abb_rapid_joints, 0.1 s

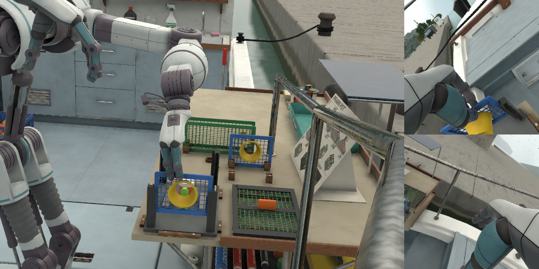R joints 15 86 37 95 86 -94 2, 502 -689 1416, 0 0 -100, 100 0 0, 119, tips 21 -14 152, 30 130 154, 6 130 155. L joints 96 4 -93 85 73 -48 5, 640 -334 1067, 15 0 -99, -21 98 -3, 0, tips 22 -47 153, 30 -67 155, 6 -68 155. Torso joints 550. Base. Camera 1020 -1632 1659, -22 92 -33, 97 25 6
T_ROB_R: MoveAbsJ [15.1,85.7,36.7,94.7,86.5,-93.8,2.0], vmax, fine, tool0;
T_ROB_R: g_MoveTo 119.0;
T_ROB_R: Set_thumb [21.3,-13.6,151.9];
T_ROB_R: Set_index [30.0,129.6,153.6];
T_ROB_R: Set_middle [5.7,130.3,154.5];
T_ROB_L: MoveAbsJ [96.1,4.4,-93.1,84.9,73.4,-47.9,5.4], vmax, fine, tool0;
T_ROB_L: g_MoveTo 0.5;
T_ROB_L: Set_thumb [21.5,-46.8,153.0];
T_ROB_L: Set_index [30.4,-67.2,154.7];
T_ROB_L: Set_middle [5.6,-68.3,154.8];
Set_torso [550.3];
Set_base [0.0,0.0,0.0];

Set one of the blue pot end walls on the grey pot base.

T_ROB_L: MoveAbsJ [94.1,4.2,-94.5,84.4,71.3,-46.1,5.8], vmax, fine, tool0;
T_ROB_L: g_MoveTo 0.0;
T_ROB_L: Set_thumb [23.5,-66.1,145.9];
T_ROB_L: Set_index [29.3,-52.6,148.8];
T_ROB_L: Set_middle [6.5,-60.5,150.6];
Set_base [-0.2,-0.1,0.0];
